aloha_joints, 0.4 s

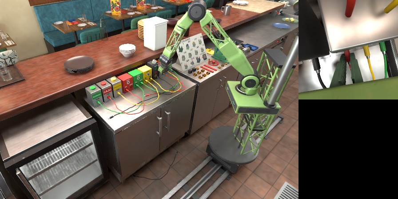R joints 12 41 118 -70 28 95, 760 -259 906, 8 -47 -88, -68 -67 29, 13. Torso joints 656. Base. Camera 759 1444 1913, 6 -79 -61, -100 -7 -1
[0.211, 0.708, 2.057, -1.220, 0.488, 1.655, 0.12, 0.656, 0.000, 0.000, 0.000]

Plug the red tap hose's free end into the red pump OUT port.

[0.211, 0.707, 2.061, -1.224, 0.487, 1.659, 0.26, 0.656, 0.000, 0.000, 0.000]
